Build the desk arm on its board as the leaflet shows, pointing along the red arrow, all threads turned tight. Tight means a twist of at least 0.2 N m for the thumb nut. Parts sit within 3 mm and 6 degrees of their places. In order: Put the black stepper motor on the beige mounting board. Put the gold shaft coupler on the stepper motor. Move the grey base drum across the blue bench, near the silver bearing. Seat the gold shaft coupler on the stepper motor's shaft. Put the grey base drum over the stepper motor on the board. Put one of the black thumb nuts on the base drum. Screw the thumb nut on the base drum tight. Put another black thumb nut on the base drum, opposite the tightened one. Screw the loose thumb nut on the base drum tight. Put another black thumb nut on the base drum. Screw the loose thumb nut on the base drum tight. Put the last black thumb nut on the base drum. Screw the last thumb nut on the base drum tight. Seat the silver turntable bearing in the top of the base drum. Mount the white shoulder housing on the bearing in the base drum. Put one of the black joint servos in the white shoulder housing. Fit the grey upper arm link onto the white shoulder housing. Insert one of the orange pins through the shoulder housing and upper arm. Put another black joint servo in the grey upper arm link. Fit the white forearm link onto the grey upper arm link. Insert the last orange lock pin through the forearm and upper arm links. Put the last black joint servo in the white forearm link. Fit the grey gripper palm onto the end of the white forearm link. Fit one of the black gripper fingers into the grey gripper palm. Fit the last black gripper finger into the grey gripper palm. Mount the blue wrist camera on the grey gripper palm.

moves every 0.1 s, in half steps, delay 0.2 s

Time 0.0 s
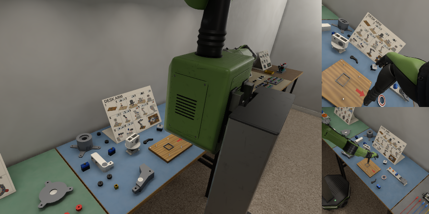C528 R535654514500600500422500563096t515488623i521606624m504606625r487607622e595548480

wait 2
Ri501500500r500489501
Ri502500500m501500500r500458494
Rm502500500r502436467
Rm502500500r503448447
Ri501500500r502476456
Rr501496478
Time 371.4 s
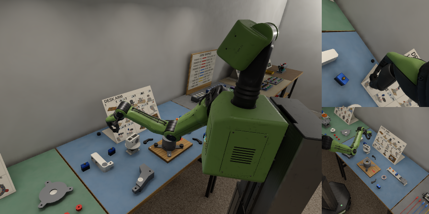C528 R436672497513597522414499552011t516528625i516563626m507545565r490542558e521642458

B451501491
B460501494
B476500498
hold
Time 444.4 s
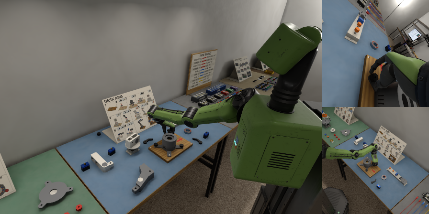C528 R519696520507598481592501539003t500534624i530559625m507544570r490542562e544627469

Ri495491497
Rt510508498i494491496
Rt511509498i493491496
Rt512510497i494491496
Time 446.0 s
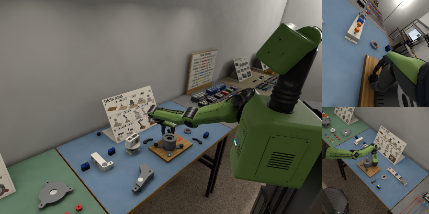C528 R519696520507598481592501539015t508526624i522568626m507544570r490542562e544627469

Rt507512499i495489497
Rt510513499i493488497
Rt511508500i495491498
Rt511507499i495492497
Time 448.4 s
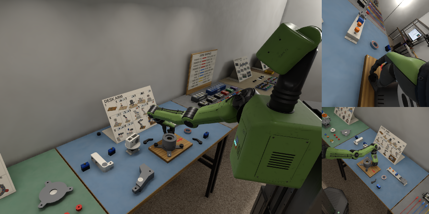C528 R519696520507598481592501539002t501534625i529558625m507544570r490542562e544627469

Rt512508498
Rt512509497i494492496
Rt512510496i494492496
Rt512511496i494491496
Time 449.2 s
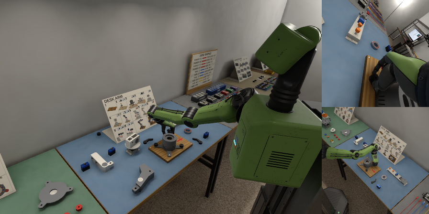C528 R519696520507598481592501539008t508530624i519562625m507544570r490542562e544627469

Rt505498500i498503500
Rt505495500i498506500
hold
hold
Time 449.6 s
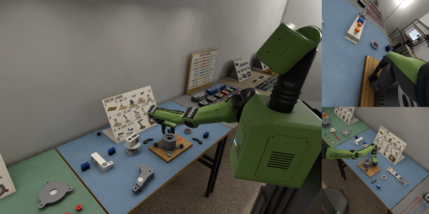C528 R520696520507598481592501539011t511528624i516564625m507544570r490542562e544627469

hold
hold
hold
Rm499499504r500499503
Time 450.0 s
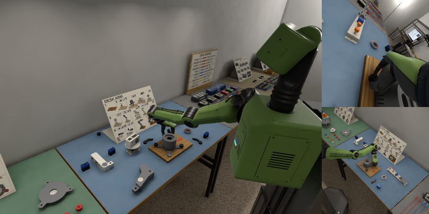C528 R519696520507598481592501539017t515525624i515569626m507544570r490542562e544627469

Rr500498504
Rt500498501i500502500
R500500500500490500500m500500502r500499502
R500500498500480500500
R500500496500474500500t501499500
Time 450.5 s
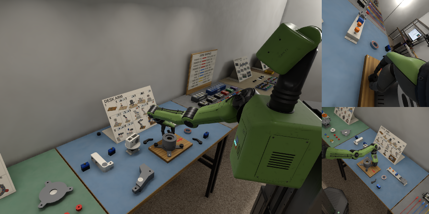C528 R519696520507598481592501539017t514524624i515570626m506543573r490540565e544627469

R500498498500474500500
R500500500500482500500
hold
hold
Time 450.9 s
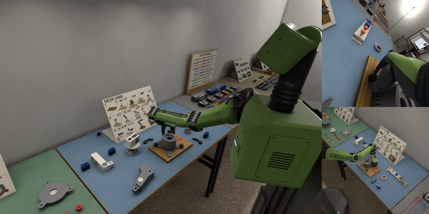C528 R520696520510598483584501554020t515522625i515571626m506543574r490540566e550632469

R498500498500500500500
hold
hold
hold
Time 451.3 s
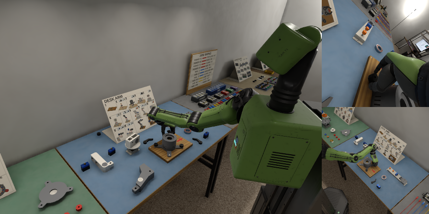C528 R520696520510598483583501556020t515522625i515571626m506543574r490540566e551633468

hold
Rt500506500i500494500
hold
Rt500506500i500494500
Rt500505500i500494500
Rt500505500i500498500
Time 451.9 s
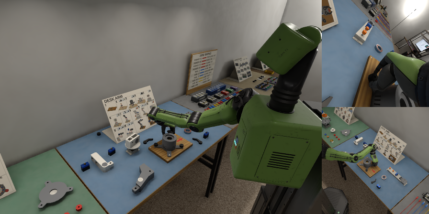C528 R520696519510598483583501556014t515526625i515567626m506543574r490540566e551633468

Rt500501499i500497499
Rt500505498i501493498m500500499r500500499
R500500500t501509497i502488497m500500497r500500497
Rt501512497i502486496
Rm500500497r500500497
Rm500500497r500500497
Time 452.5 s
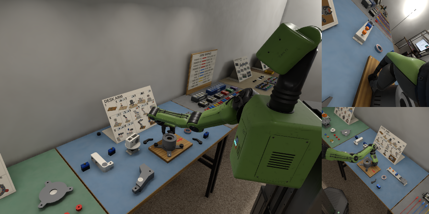C528 R520696520510598483583501556010t515529624i515565626m506543573r490540565e551633468

Rm500500497
Rm500500497r500500497
hold
Rm500500497r500501497
hold
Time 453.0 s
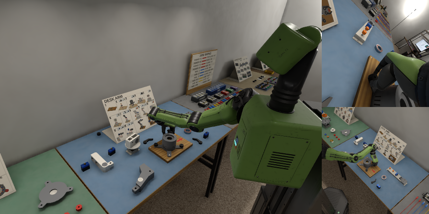C528 R520696520510598483583501556009t515529624i515564626m506544569r490540561e551633468

hold
Rm500500497r500501498
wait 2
Rm500501499r500501499
hold
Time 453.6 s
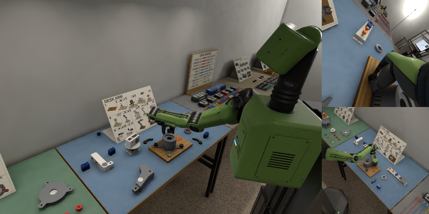C528 R520696520510598483583501556009t515529624i515564626m507544564r490542556e551633468

hold
Rt501508498i501492498m500499501r500499501
Rt500497500i500503500m500499502r500499502
Rt499495500i501505500m500499503r500499503
Rt494496500i505503500m500500503
Rt489501500i511499500m500500503r500500502
Rt486506500i514494500r500500502
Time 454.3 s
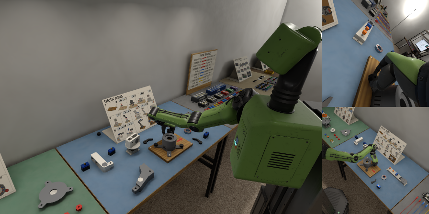C528 R520696520510598483583501556013t515527624i515567626m507544565r490542557e551633468

Rt489508500i511492500m500500502
Rt496509500i503492499
Rt505511499i497489498r500499501
Rt510513499i493488497m500500501
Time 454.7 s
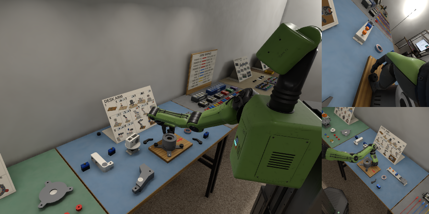C528 R519696520510598483583501556008t501530625i530563626m507544568r490542560e551633468

Rt511508499i494490497r500500501
Rt511507499i494491497
Rm500500501r500500501
Rt512507498i494491496
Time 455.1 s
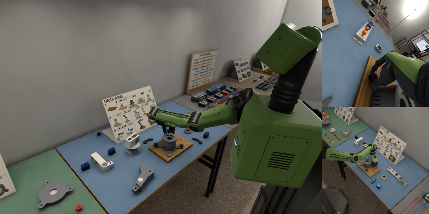C528 R519696520510598483583501556001t502536624i528559626m507544569r490541561e551633468

Rt513508498i493491496
Rt515508497i493491496
Rt515509497i493490496
Rt516510497i494490496
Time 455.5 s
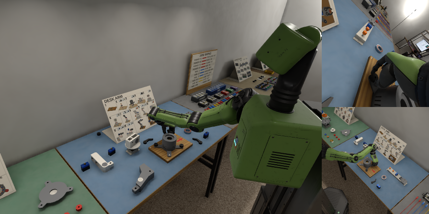C528 R519696520510598483583501556004t503534624i524561626m507544570r490541562e551633468

hold
Rt512498501i496502500
Rt509495501i499505500
Rt507494500i499506500
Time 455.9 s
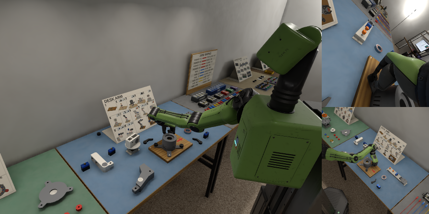C528 R520696519510598483583501556007t509531624i515563625m507544570r490541562e551633468

Rt501497500i502504500
Rt491499500i508500500
Rt485504500i514496500
Rt485507500i514493500
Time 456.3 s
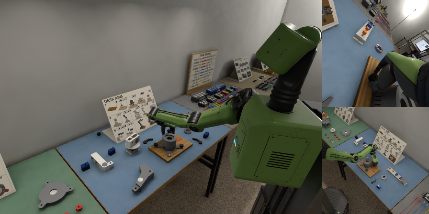C528 R519696520510598483583501556016t515526624i516569626m507544570r490541562e551633468

Rt492509500i507492500
Rt502511500i500490499
Rt509513499i494487497
Rt510512498i493487496
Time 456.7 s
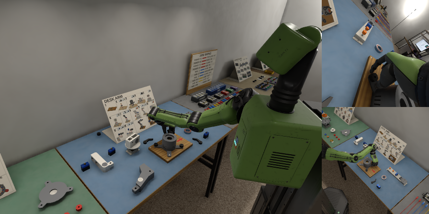C528 R519696520510598483583501556007t499531624i531562626m507544570r490541562e551633468

Rt511507499i494491497
hold
Rt511507498i494491496
Rt512508498i493491496
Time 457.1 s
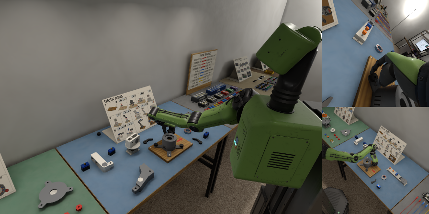C528 R520696520510598483583501556001t502535624i528559626m507544570r490541562e551633468

Rt514508498i493491496
Rt515509497i494490496
Ri494490496
Rt516511497
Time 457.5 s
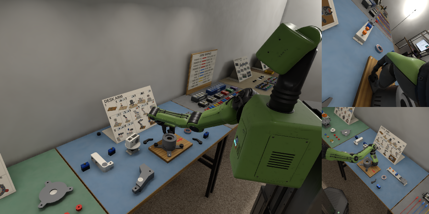C528 R520696520510598483583501556004t503533624i522562626m507544570r490541562e551633468

hold
Rt510506499i500493498
Rt509497500i500502500
Rt509493501i499507501
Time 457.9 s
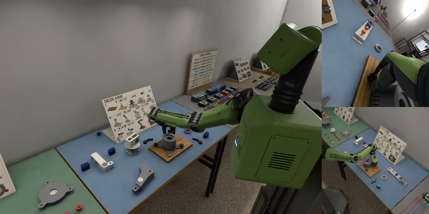C528 R520696519511598483583501556006t508532624i516562625m507544570r490541562e551633468

Ri499506500
Rt503497500
hold
Rt498499500
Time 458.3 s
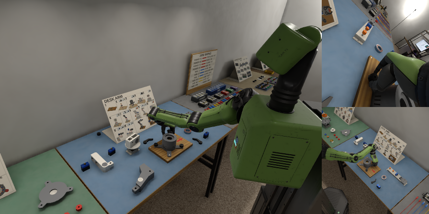C528 R519696519510598483583501556014t516526624i515568626m507544570r490541562e551633468

Rt500501500
Rt499500500m500500502r500500502
Rr500499504
Rm500500502
Rt499493500i500506500m500500502
